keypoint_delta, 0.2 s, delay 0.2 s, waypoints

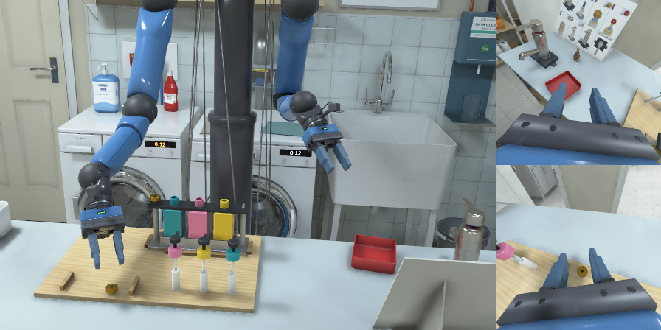R -290 602 982, 32 56 -76, -92 0 -39, 40. L 254 467 1264, 38 57 -73, -89 0 -46, 45. Base. Camera 698, 1 35 94, 100 -3 0

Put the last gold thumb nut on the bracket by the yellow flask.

R501527499498504501498504502 L500529500500500499500501499 B500500500
